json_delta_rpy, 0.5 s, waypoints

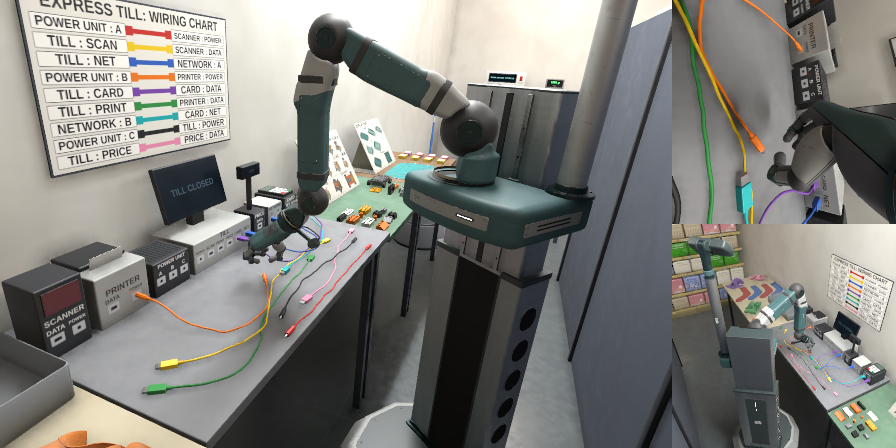R 375 -340 843, -13 -41 -90, 96 -27 -1, 10, tips 17 29 106, 17 65 108, 6 43 74. Base. Camera 757 590 1343, -51 -78 -36, -85 53 5

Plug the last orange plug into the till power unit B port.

{"arm": {"position": {"x": 4.4, "y": 11.4, "z": -38.1}, "rotation": {"roll": 0.0, "pitch": -0.7, "yaw": 0.5}, "thumb": {"thumb_x": 0.0, "thumb_y": 0.0, "thumb_z": -0.1}, "index": {"index_x": -0.3, "index_y": 0.1, "index_z": 0.0}, "middle": {"middle_x": -0.9, "middle_y": 0.0, "middle_z": 0.2}}, "base": {"forward": 0.2, "left": 0.0, "turn_left": 0.0}}
